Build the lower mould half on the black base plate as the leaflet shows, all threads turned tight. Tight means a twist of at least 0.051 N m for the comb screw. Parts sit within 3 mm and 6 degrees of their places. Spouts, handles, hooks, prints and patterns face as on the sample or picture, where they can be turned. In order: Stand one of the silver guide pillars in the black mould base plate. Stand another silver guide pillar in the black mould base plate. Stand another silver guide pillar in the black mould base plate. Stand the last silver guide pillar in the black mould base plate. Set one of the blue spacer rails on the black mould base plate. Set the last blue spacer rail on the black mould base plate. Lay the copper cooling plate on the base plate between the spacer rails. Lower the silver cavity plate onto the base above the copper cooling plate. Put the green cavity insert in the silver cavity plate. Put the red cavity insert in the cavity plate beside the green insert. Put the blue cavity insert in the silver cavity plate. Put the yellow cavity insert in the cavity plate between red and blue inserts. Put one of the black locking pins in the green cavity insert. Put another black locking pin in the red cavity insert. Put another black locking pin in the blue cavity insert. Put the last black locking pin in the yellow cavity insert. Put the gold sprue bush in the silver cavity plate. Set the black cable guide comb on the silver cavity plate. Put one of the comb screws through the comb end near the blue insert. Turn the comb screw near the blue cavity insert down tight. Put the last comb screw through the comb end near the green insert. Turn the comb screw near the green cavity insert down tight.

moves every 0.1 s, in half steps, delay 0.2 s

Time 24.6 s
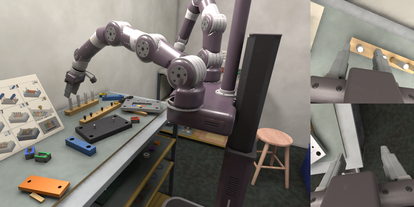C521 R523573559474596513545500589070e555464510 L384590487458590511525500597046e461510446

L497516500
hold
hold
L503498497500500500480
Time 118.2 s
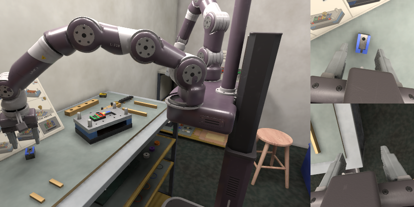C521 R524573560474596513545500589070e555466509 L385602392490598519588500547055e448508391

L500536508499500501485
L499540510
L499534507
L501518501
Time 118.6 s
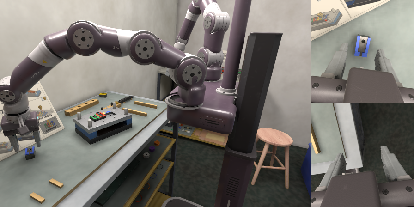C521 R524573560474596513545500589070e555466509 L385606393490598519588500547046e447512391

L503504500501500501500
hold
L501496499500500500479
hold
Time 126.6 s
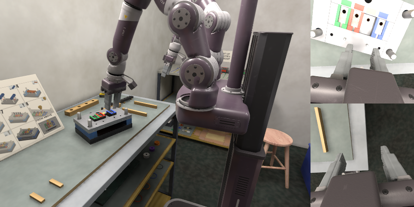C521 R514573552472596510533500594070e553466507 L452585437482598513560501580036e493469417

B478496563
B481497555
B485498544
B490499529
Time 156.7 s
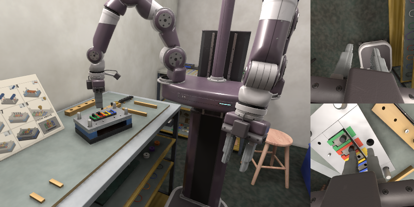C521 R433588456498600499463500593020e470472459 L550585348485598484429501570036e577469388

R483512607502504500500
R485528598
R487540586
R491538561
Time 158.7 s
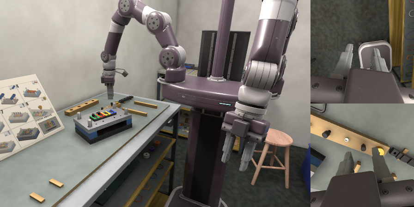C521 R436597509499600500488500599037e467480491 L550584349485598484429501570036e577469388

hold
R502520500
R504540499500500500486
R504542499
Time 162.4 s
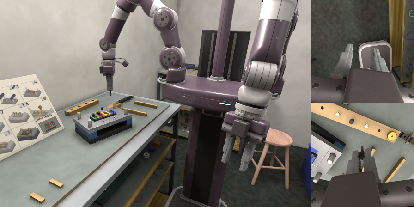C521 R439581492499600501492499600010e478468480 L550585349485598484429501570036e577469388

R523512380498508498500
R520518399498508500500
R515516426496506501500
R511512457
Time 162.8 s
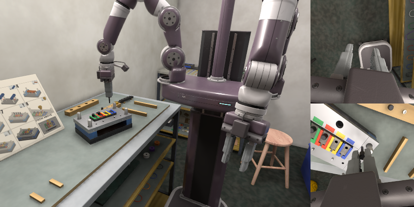C521 R443582465500600502498498600010e480466467 L550585349485598484429501570036e577469388

R507506484
R504500497
hold
hold
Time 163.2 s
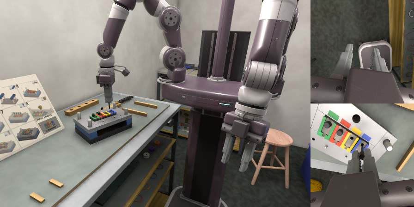C521 R444584458500600500500500600010e479467462 L550585348485598484429501570036e577469388

R502508500
R504516499
R502518502
R502518502500502502500
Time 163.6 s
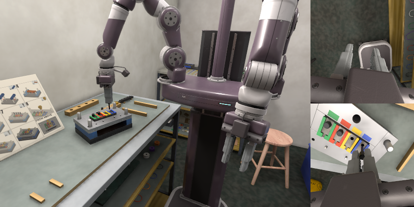C521 R444585457500600500500500600010e479467462 L550585349485598484429501570036e577469388

R502522502
R502526500
R502528500
R502530500
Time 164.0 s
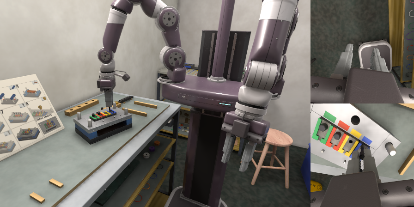C521 R444590457500600500501500600010e476470461 L550585349485598484429501570036e577469388

R500528500
R500524502
R502516502
hold
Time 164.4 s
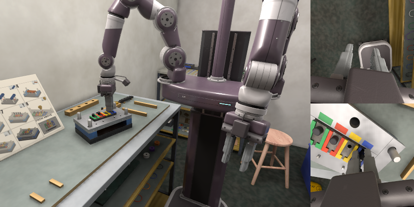C521 R444595457500600500501500600011e471473460 L550585349485598484429501570036e577469388

hold
R502504500
R502498500500498498510
hold
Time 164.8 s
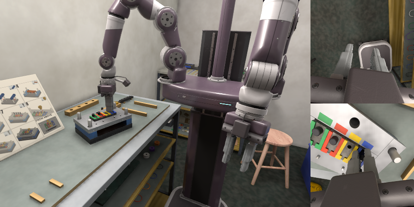C521 R444595457499600500501500600010e471474460 L550585349485598484429501570036e577469388

hold
hold
hold
hold
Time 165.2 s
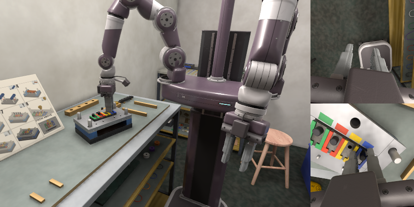C521 R444595457500600500500500600021e471474460 L550585348485598484429501570036e577469388

hold
hold
R502498502
R503498504
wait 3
R500478502
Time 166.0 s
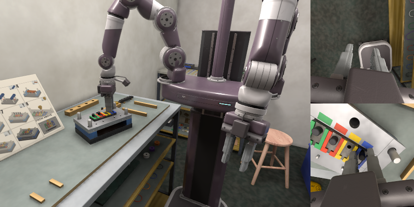C521 R444595458500600500500500600021e471474461 L550585349485598484429501570036e577469388

R499456506500502500500
R496434521500506500500
R487422539500508500540
R480430557500512500540
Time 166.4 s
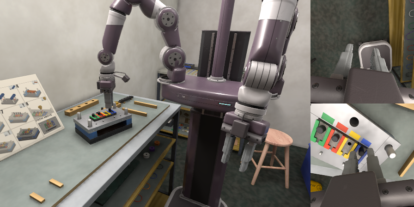C521 R444589459500600500502500600021e474471461 L549585348485598484429501570036e577469388

R473446566500514500540
R476470557502512500516
R484492546502510498500
R481514550502512500500
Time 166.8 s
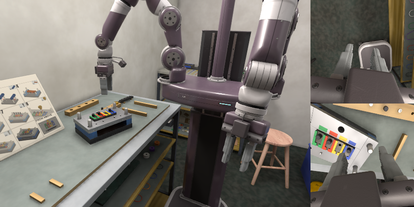C521 R439575471499600499511501599070e482464468 L550585349485598484429501570036e577469388

R476532559500514500500
R478560557500512500500
R483582550502510502500
R490572534502508502500
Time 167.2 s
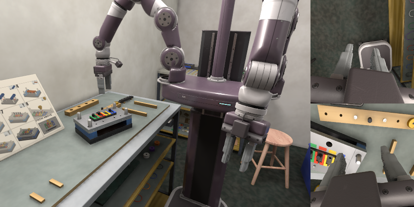C521 R434580482500600499520501598070e477467473 L550585348485598484429501570036e577469388

R494548521
R500524510500502502500
hold
hold
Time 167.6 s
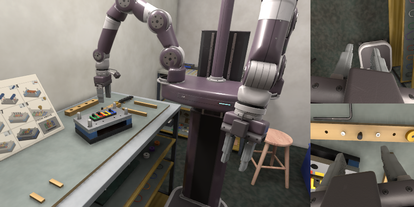C521 R432594489501600500524500597070e467477479 L549585349485598484429501570036e577469388

hold
R498500500502484500468
R494502501502464500500
R490504502500444500500
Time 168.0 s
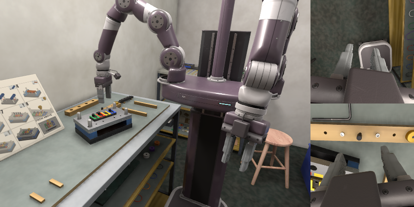C521 R432594489500600500523500597070e466477480 L550585349485598484429501570036e577469388

R489506504500428500500
R487508504500422502500
R488506502498424502500
R490504502500440500500
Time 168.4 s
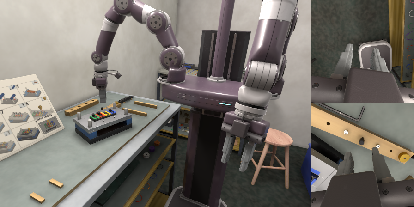C521 R429596490500600501477499597038e464479480 L549585349485598484429501570036e577469388

R494502503500458500500
R498502502500478502500
R502498500500494502500
R504498499
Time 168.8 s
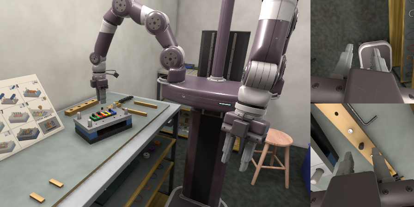C521 R426597490500600500440500580038e463481480 L549585349485598484429501570036e577469388

hold
hold
hold
R500518502
R500538502500500498486
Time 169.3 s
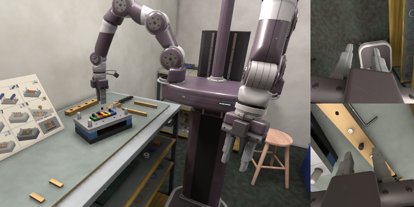C521 R426598490499600501440499580038e463481480 L550585349485598484429501570036e577469388

R500540502
R502532502
R504518499
R504504499
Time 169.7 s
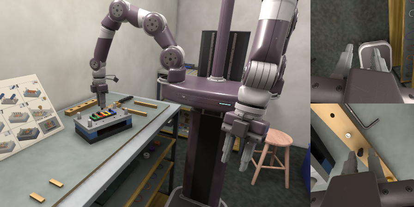C521 R426605490501600500440500580024e459486481 L549585349485598484429501570036e577469388

hold
R502498502498500500483
hold
hold
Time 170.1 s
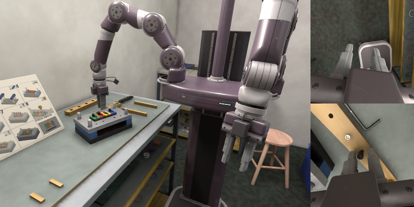C521 R426607490500600500440500580024e458488481 L550585349485598484429501570036e577469388

hold
hold
R504498499502500502496
hold
R502498500500500500500
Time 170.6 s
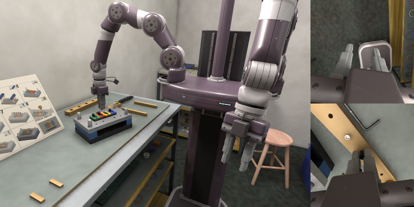C521 R426607490500600500440501580010e458488482 L550585349485598484429501570036e577469388

hold
hold
R502476500
R502452500
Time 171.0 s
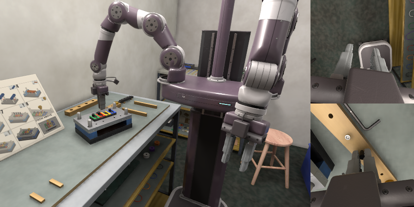C521 R426607490500600500440500580010e458488481 L550585349485598484429501570036e577469388

R502430500
R505416495
R511418474500506498500
R521434447500512498500
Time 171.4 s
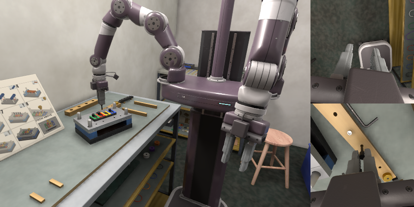C521 R426598490500600500440499580010e462481480 L549585349485598484429501570036e577469388

R529456415500516500500
R539474391498520498500
R544490382498524498500
R541500389498522498500
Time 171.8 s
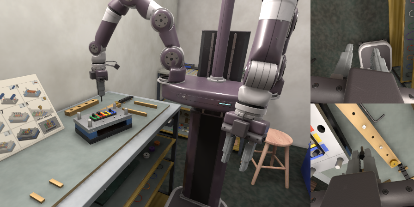C521 R430584479499600501446499584010e472471472 L550585349485598484429501570036e577469388

R531506415498516498500
R523508445498512498500
R513504473
R506500491
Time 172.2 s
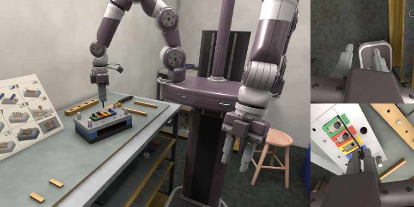C521 R437583456500600501460499592010e476469461 L550585348485598484429501570036e577469388

hold
hold
R502508502502500502500
R500516502
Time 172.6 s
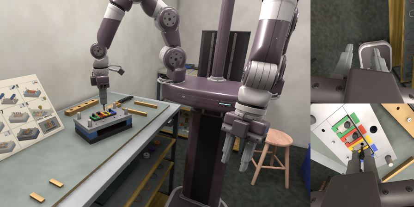C521 R439584452501600500462500593010e476469459 L550585349485598484429501570036e577469388

R500518500
R502518502
R502522502
R502526502
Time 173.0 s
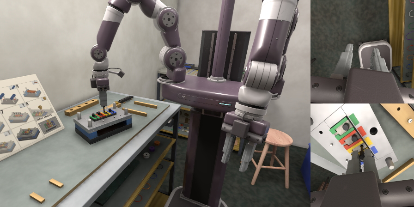C521 R439587452500600501462499593010e474470458 L550585348485598484429501570036e577469388

R502528502
R502528502
R502526502
R500522502
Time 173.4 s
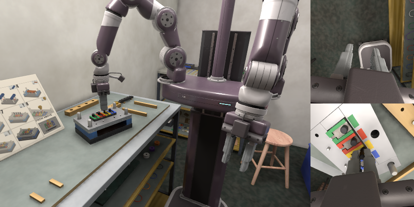C521 R439592452500600501462499593010e471474458 L550585348485598484429501570036e577469388

hold
R500514502
R500514502502500500500
hold
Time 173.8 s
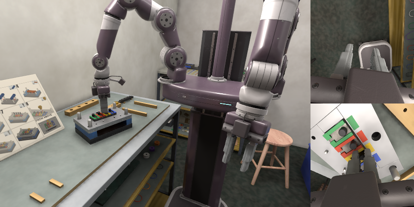C521 R439595452500600501462499593011e469476457 L550585348485598484429501570036e577469388

hold
R500506502
R500500502500500498510
R500498502
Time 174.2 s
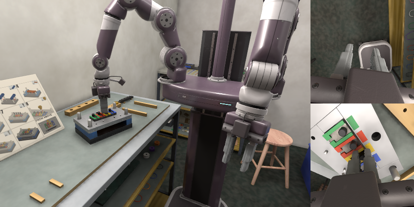C521 R439595452499600501462499593010e469476457 L550585349485598484429501570036e577469388

hold
hold
hold
hold
